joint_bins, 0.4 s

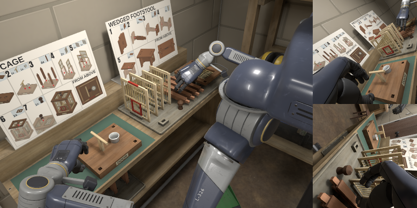R joints 51 40 -64 88 70 -67 -88, 551 -145 91, 54 6 -84, -4 100 4, 26, tips 15 26 125, 24 67 125, 6 67 125, -10 41 66, -22 39 60. L joints 84 52 -53 69 106 -88 -75, 459 432 172, 33 -37 -87, -58 65 -50, 30, tips 15 -24 124, 21 -69 126, 4 -69 126, -13 -69 122, -28 -72 109. Torso joints 630. Base. Camera -68 610 751, 58 -54 -61, -72 -70 -5

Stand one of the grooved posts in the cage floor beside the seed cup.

126 129 129 122 130 130 124 68 128 128 128 128 128 128 128 128 128 128 128 128 128 128 128 128 128 128 128 128 128 128 82 128 128 128 128 128 128 128 128 128 128 128 128 128 128 128 128 128 128 128
